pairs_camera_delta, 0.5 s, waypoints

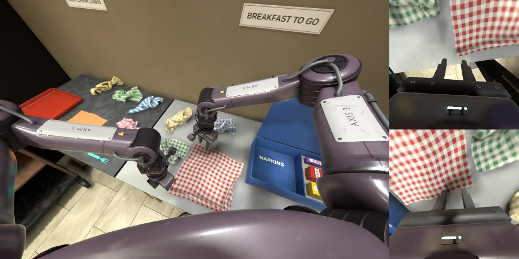R 48 72 673, 0 61 79, -76 -51 40, 36. L -127 225 553, 0 62 79, 81 47 -36, 36. Base. Head -8 52. Camera 669, 0 -61 -79

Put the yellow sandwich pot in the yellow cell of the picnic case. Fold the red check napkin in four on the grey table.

R: position x=-22 y=-19 z=+41 rotation rx=+0.1 ry=-10.5 rz=-13.8 | L: position x=+26 y=+34 z=+1 rotation rx=+0.4 ry=-11.8 rz=-15.2 | base forward=+0 left=+0 turn_left=+0.0
